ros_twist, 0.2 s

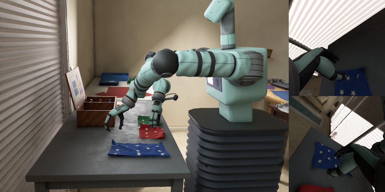R 369 12 96, 3 13 -99, 45 88 13, 44, tips 13 11 105, 18 67 106, 4 68 105. L 562 54 96, 6 -2 -100, -90 -43 -4, 44, tips 12 -11 105, 18 -67 106, 3 -68 105. Base. Camera 520 1014 478, -9 -97 -24, -100 8 3

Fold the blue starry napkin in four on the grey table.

right_twist: {linear: {x: 0.043, y: 0.013, z: 0.026}, angular: {x: 0.05, y: 0.19, z: -0.57}}
right_gripper: {position: 0.044}
right_thumb: {thumb_x: 0.000, thumb_y: 0.000, thumb_z: 0.000}
right_index: {index_x: 0.000, index_y: 0.000, index_z: 0.000}
right_middle: {middle_x: 0.000, middle_y: 0.000, middle_z: 0.000}
left_twist: {linear: {x: -0.046, y: 0.077, z: 0.046}, angular: {x: -0.12, y: -0.09, z: -0.38}}
left_gripper: {position: 0.044}
left_thumb: {thumb_x: 0.000, thumb_y: 0.000, thumb_z: 0.000}
left_index: {index_x: 0.000, index_y: 0.000, index_z: 0.000}
left_middle: {middle_x: 0.000, middle_y: 0.000, middle_z: 0.000}
cmd_vel: {linear: {x: 0.000, y: 0.000}, angular: {z: 0.00}}
